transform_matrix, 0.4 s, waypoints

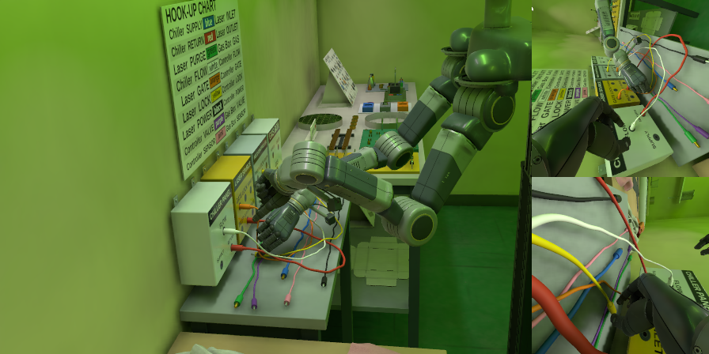R 621 177 28, 73 8 -67, -8 100 4, 9, tips 15 30 124, 15 65 126, 7 43 74, -10 40 66, -21 39 59. L 569 366 220, 71 0 -71, 0 100 0, 11, tips 15 -29 124, 15 -66 125, 6 -44 74, -10 -40 66, -22 -39 59. Base. Camera 266 1499 730, 23 -91 -34, -97 -21 -8
right matrix: -0.675 -0.078 0.734 0.621 -0.026 0.996 0.082 0.177 -0.737 0.036 -0.674 0.028; gripper: 0.009; thumb: 0.015 0.030 0.124; index: 0.015 0.065 0.126; middle: 0.007 0.043 0.074; ring: -0.010 0.040 0.066; little: -0.021 0.039 0.059
left matrix: -0.709 -0.001 0.705 0.569 0.002 1.000 0.003 0.366 -0.705 0.004 -0.709 0.220; gripper: 0.011; thumb: 0.015 -0.029 0.124; index: 0.015 -0.066 0.125; middle: 0.006 -0.044 0.074; ring: -0.010 -0.040 0.066; little: -0.022 -0.039 0.059
base: 0.000 0.000 0.000

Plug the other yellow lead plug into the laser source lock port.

right matrix: -0.669 -0.079 0.739 0.621 -0.029 0.996 0.080 0.176 -0.742 0.032 -0.669 0.013; gripper: 0.008; index: 0.015 0.064 0.126; ring: -0.010 0.040 0.065
left matrix: -0.709 -0.001 0.705 0.569 0.002 1.000 0.003 0.366 -0.705 0.003 -0.709 0.220; little: -0.021 -0.039 0.059
